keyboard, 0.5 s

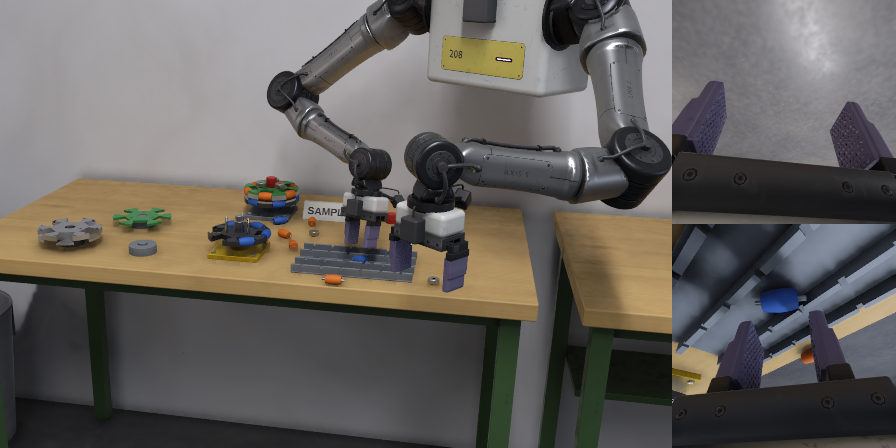R 69 583 1689, -10 98 -19, 75 -6 -66, 43. L 147 435 1122, 0 100 0, 67 0 -74, 94. Base. Camera 645, 1 31 95, 100 -2 0

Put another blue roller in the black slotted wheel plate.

R> a4 f29 s2 i5 l10
